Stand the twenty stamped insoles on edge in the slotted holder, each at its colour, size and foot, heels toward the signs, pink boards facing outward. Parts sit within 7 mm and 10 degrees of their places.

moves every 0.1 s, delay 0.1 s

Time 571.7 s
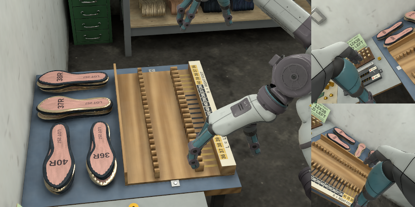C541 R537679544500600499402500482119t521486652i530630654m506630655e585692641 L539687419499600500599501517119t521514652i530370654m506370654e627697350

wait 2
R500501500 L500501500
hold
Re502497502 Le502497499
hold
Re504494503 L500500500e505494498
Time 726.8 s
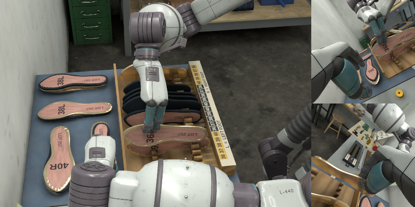C541 R498706459488599490512492401003t522545653i529568654m506568654e520706587 L470708423495594534512535407066t522486653i530399655m506398655e581673377

R503500497501500500500
hold
hold
hold
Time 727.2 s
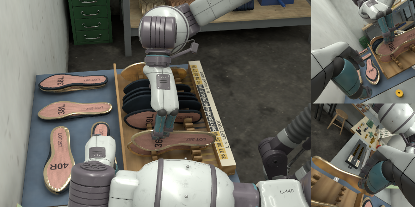C541 R502706455487599495512497401003t522545653i529568654m506568654e519704583 L469708423495594534512535407066t522486653i530399655m506398655e581673377

hold
R501500499
hold
hold
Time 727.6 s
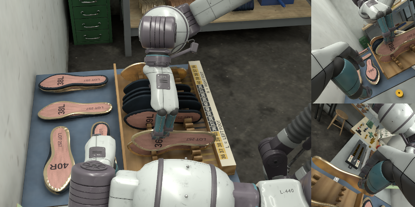C541 R502706455487599495513497401003t522545653i529568654m506568654e519704583 L470708423495594534512535407066t522486653i530399655m506398655e581673377

R500500500
hold
R500502499501500500500 Lt500501500i500498500m500499500
R500514500502498500500 Lt500504500i500496500m500496500
R500526500503496500500
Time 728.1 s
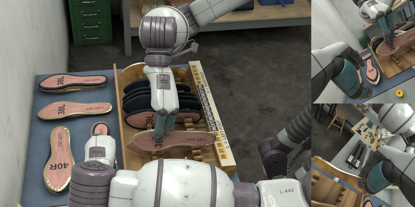C541 R502707455487599495513497401003t522545653i529568654m506568654e519704582 L470708423495594534512535407067t522486653i530399655m506398655e581673377

R500533501503497500500
R500530500
R501525500
R501519500
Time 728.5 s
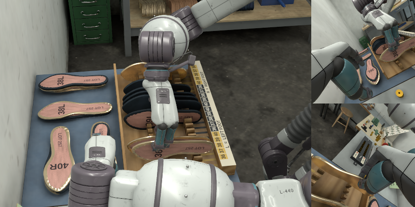C541 R502718455487599499516501401003t522545653i529568654m506568654e521707583 L469708423495594534512535407074t521489653i530395655m506395655e581673377

R500515501500499500500
R500513501500498500500
R500513500
R500513500
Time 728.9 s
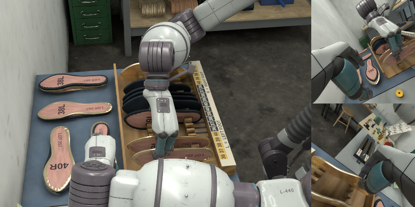C541 R503725455487599498518501402003t522545653i529568654m506568654e524710585 L470708423495594534512535407074t521489653i530395655m506395655e581673377

R500513500
R500512500
R500508500
hold
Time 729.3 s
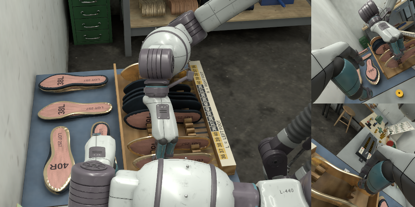C541 R503731455487599498518501402003t522545653i529568654m506568654e525713585 L470708423495594534512535407074t521489653i530395655m506395655e581673377

hold
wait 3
L499500501
hold
hold
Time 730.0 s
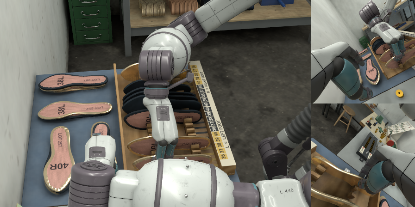C541 R503731455487599498518501402003t522545653i529568654m506568654e525713586 L469708423495594534512535407074t521489653i530395655m506395655e581673377

hold
Rt500511497i501493498m500497499
Rt500504499i500498499m500499500
Rt500499500i499500500m500501500 L500500500500499501500
Ri499501500
Rt500499500 L500500500500500500500
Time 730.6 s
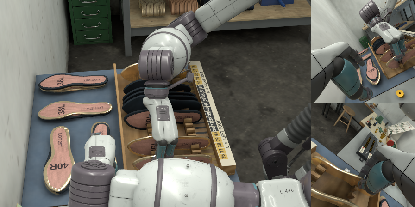C541 R503731455487599498518501402006t522544653i529570654m506569654e525713586 L469708423494594534512535407074t521489653i530395655m506395655e581673377

Ri500501500m500501500 L499500504
Rt500497500i500503500m500503500 L495502522499500499500
R499498500t500493500i500508500m500509500 L491505541497500499500
R499484501t500490500i501511500m500512500 L489506553496501500500e483505512
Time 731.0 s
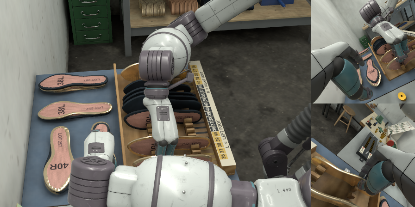C541 R503731455487599498518501402010t522542653i529572654m506571654e525713586 L468708428495594533513534407074t521489653i530395655m506395655e580673378

R499467502t500489500i501512500m500513500 L488505555496500500500e482503513
R499455504499500500500 L489505554497500500500e481504514
R497454510499500499500i500505500 L490506553497500500500e480506516
R492466528498500498500t500499500 L489506552497500500500e479506518
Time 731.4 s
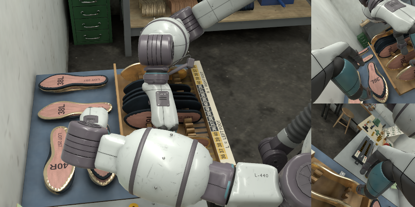C541 R502718456487599497518500402035t521530653i530585654m506586654e522708585 L463711451496596528512528405074t521489653i530395655m506395655e572675383

R487477545496500498500 L488505553497500500500e477504519
R486491556495500497500 L489507555497500500500e476505521
R485494557495500497500 L489506555497500500500e476504523
R485494557495500497500 L488503553497500501500e475502525
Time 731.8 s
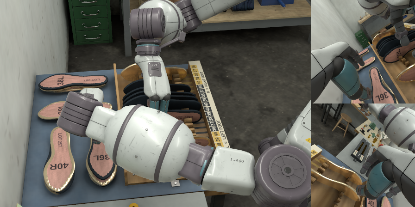C541 R497709474490599492518494402036t521530653i530586654m506586654e522706598 L457714472497597524512524404074t521489653i530395655m506395655e563677391

R485495556495500497500 L489506552497500501500e474502526
R485496556495501497500 L489507553497500500500e474503528
R485495556495501498500 L489505553497500500500e474501530
R485494556495500498500 L489505554497500500500e474500532
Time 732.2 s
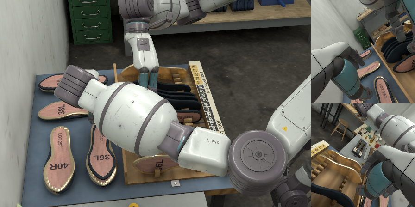C541 R490707497494598484517485403036t521530653i530586654m506586654e528708619 L452716494498598519513519403074t521489653i530395655m506395655e551678402

R485495556496500497500 L489505554497500501500e474499534
R485495556496500497500 L489506553497500501500e474499536
R485495556495500497500 L488506552496500500500e475498538
R485495556495500497500 L489506553496500500500e476497540
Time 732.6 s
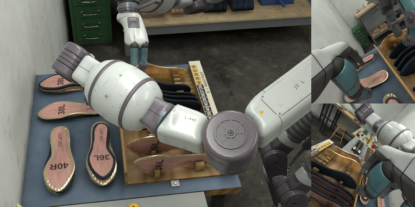C541 R484704520497597477516478404036t521530653i530586654m506586654e535706636 L447718516498599514512514402074t521489653i530395655m506395655e540678416

R485495556495501497500 L489505554497500500500e477496542
R485494556496501498500 L489505553497500501500e479495543
R485496556496500498500 L489506553497500501500e480496545
R485495556496500497500 L489505553497500501500e481494547
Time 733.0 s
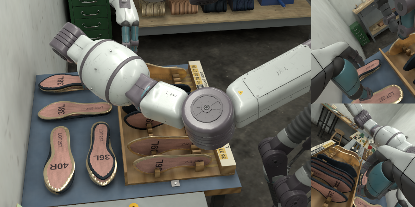C541 R477702543500595470515470406036t521530653i530586654m506586654e544704650 L442721537499600509512509401074t521489653i530395655m506395655e530676433

R485496556495500497500 L489508551497500500500
R485495556495500498500 L490514543497500500500
R485495556495500498500 L494524534
R485495555496500497500 L497533518499500501500
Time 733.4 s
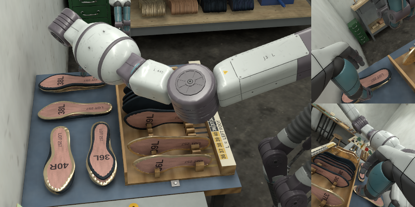C541 R470700566503593462514462408036t521530653i530586654m506586654e550701659 L437725557500600505512505401074t521489653i530395655m506395655e522674453

R486495551496500497500 L499534506
R491497531 L499523499
R496499511
hold
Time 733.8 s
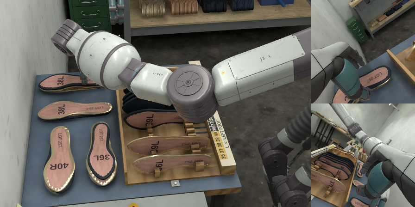C541 R465698582506590457513457411036t521530653i530586654m506586654e552698664 L436736560499600504512505401074t521489653i530395655m506395655e523680460

hold
L502511500t500497500i500502500m500502500e501502499
R500500500 L503520502t500494500i500505500m500505500
L502522501499500500500i500505500m500505500
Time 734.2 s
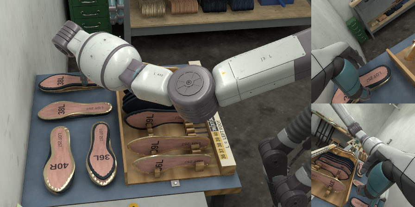C541 R465698582506590458513457410036t521530653i530586654m506586654e552698663 L437739560499600505512505401072t522488653i530396655m506396655e523680460

L501515501t500495500i500505500m500505500
L500507500t500496500i500505500m500505500
Li500505500m500506500
Lt500497500i500505500m500506500
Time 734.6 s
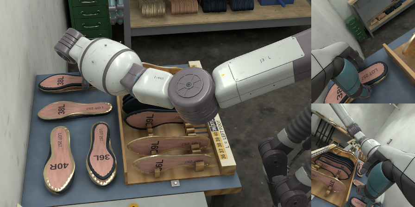C541 R465698582506591458513458410036t521530653i530586654m506586654e552698664 L437744560499600504512504401059t522482653i530403655m506402655e524683461

Lt500496500i500505500m500506500
Li500505500m500506500
Lt500501500i500505500m500500499
Lt500493499m500503498
Lt501484497i500507498m500505498
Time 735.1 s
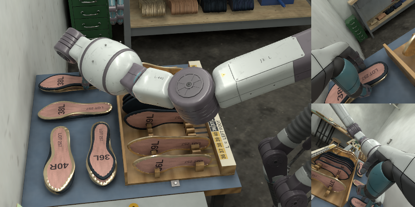C541 R465698582506591458513458410036t521530653i530586654m506586654e552698664 L437744560499600504512504401053t522481653i530409655m506408655e524683461

Lt501476496i500511497m500507498
L500499500i500512498m500507499
L502491497503500501500i500514498m500509499
L503481494506500501500
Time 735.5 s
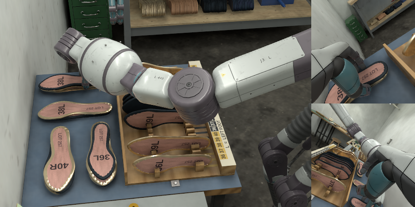C541 R465698582506591458513458410036t521530653i530586654m506586654e552698664 L437744560499600504512504401050t522478653i530408654m506408654e524683461

L506474486511500501500
L509470480516501501500e514512460
L511471475518500502500
R498499497499500500500 L513471475519500502500
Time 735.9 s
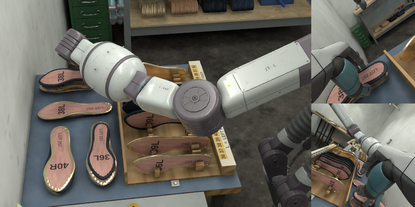C541 R465698582506590458513457410036t521530653i530586654m506586654e552698664 L439734556496598518511518402050t522478653i530409655m505408655e527686450

R485496487494501500500 L516472473519501501500
R471494475489501500500 L520473470519501501500
R466493464488501500500 L525476465518500501500e535525459
R470494457489501500500 L529479461517500501500e539525459
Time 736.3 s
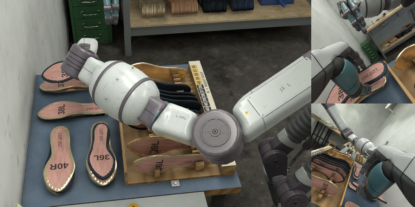C541 R460696577506587451512450414036t521530653i530586654m506586654e548701658 L446721547493590542509543410050t522478653i530409655m505408655e538695433

R477494453490501500500 L532480460517501501500e541524462
R482495452491501500500 L534481461517501501500
R484496452492501501500 L534481462516501501500
R485497451493501501500e485508469 L531482464515501501500
